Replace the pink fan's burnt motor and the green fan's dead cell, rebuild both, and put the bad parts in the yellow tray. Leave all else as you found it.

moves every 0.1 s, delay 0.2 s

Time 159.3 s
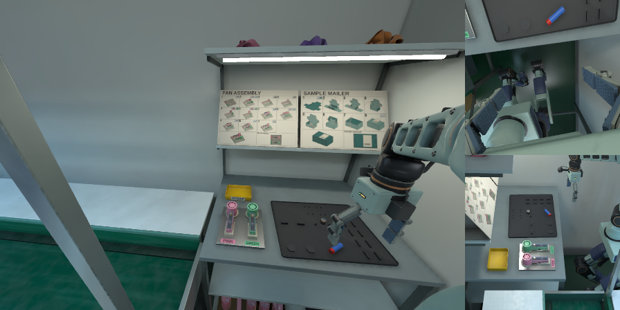C525 R584596319500600500600500502138e531510251

hold
R489503509
R473508524500501500500
R462512534500502500500
R460512536500502500460
R460512535500502500460
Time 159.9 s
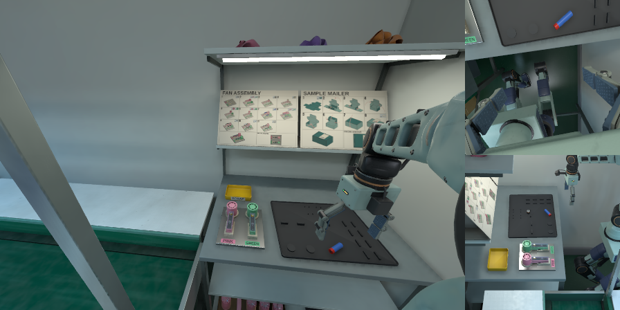C525 R577598326500600499600500501138e532510252

R460511536501502501460
R460511535501501501460
R459512536501501501460
R460512536501502500462
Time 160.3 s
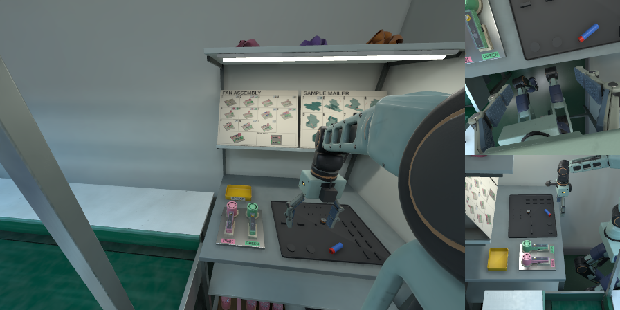C525 R559603341500600499600500498111e533510260

R461512536
R461512535501501501500
R460512535501502501500
R460511535
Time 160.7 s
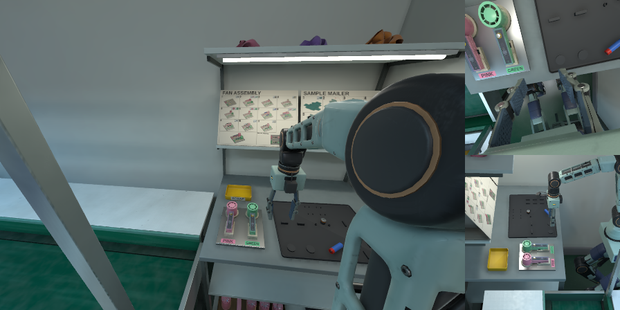C525 R542608357501600499600499496066e535511272

R460511535500502501500
R461512535
R461512536501501500500
R460512536501502500500
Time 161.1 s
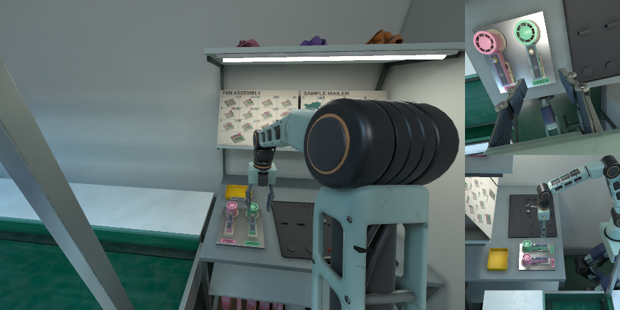C525 R524613373500600499600500493066e533516288

R460512535
R464513533501501501500
R469513528501502501500
R478513519
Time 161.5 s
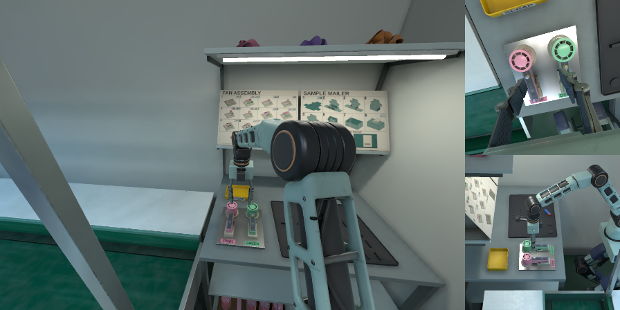C525 R507619388501600499600499491066e528525305

R489512510
R497508505
hold
R500500500
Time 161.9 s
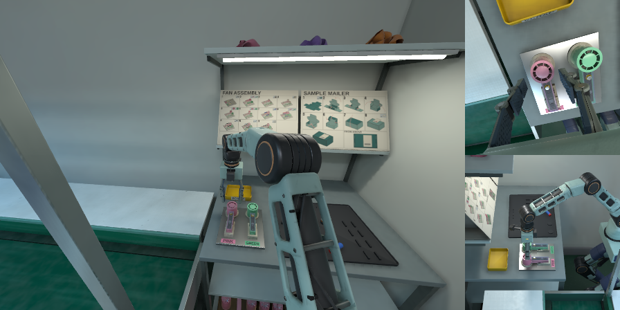C525 R499624396500600499599500489066e523532314

hold
hold
R500501500
R502507501
R503514501
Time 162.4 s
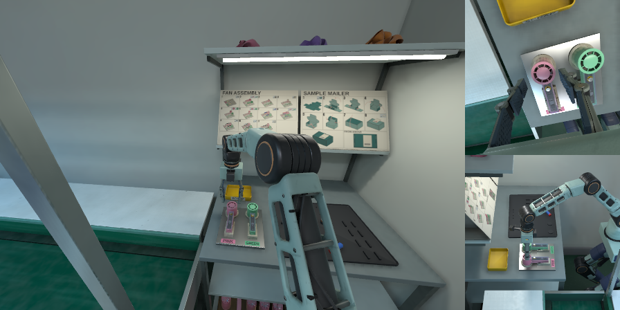C525 R499624396500600500599500489066e523532315

R502515501
R501512501
hold
R500502500
